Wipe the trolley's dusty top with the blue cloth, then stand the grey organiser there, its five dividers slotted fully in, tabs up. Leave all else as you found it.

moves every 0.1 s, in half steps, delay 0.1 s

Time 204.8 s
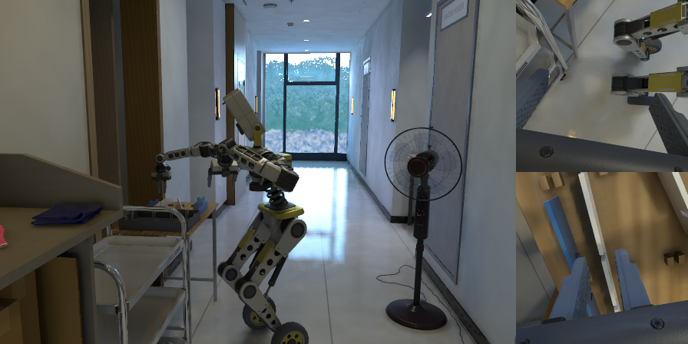C509 R351634891500600500599500489026e422566889 L459589716483584552595501531099e529573661

hold
hold
R499518497
R499536497
R500550500
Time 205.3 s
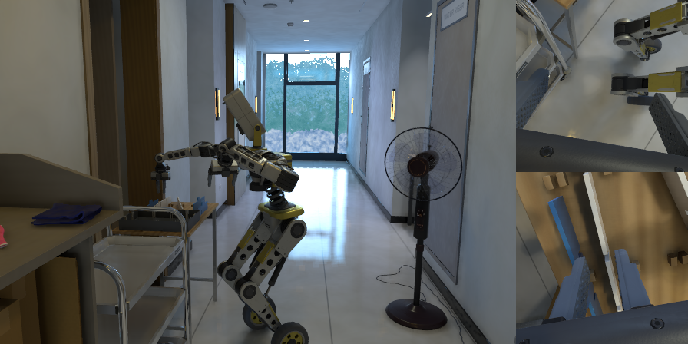C509 R350635891500600500599500489026e421566888 L459589715483584552595501531099e529573661

R500554500
R500554500
R498552499
R500548500
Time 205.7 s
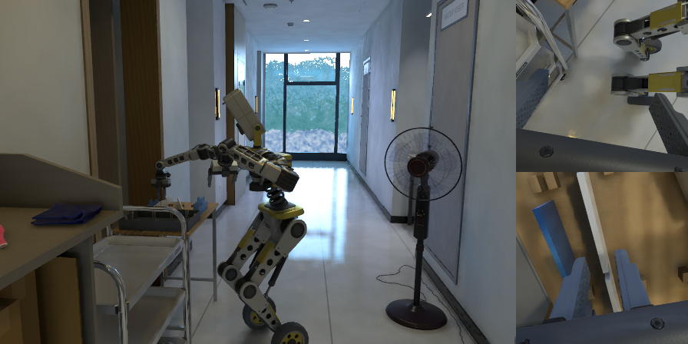C509 R350645891500600500599500489026e419570886 L459589716483584552595501531099e529573661

R500538500
R500522500
hold
hold
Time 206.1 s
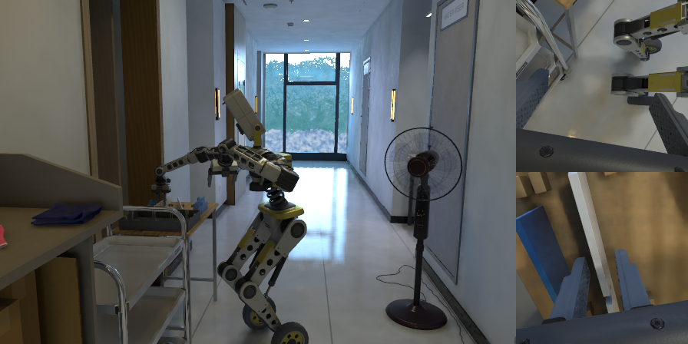C509 R350655891500600500599500489026e417573884 L459589716483584552595501531099e529573661

R500498500500500500474
hold
R500500500
hold
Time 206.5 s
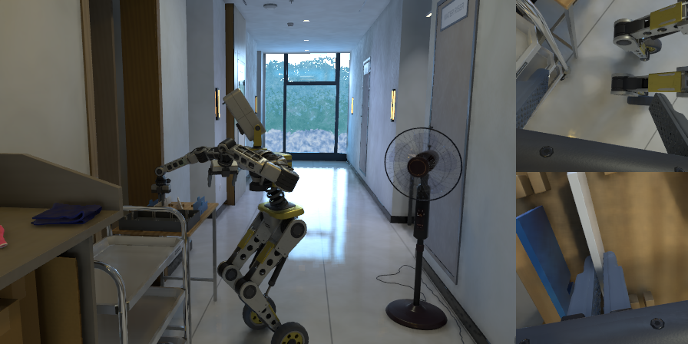C509 R350654891500600500599500489005e417573884 L459589716483584552595501531099e529573661

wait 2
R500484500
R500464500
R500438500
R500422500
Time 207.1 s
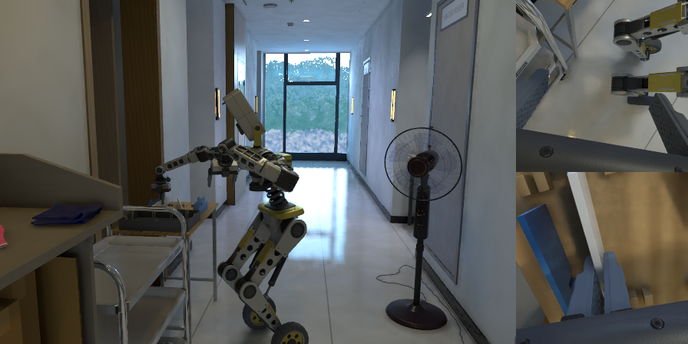C509 R350651891500600500599500489006e418571885 L459589716483584552595501531099e529573661

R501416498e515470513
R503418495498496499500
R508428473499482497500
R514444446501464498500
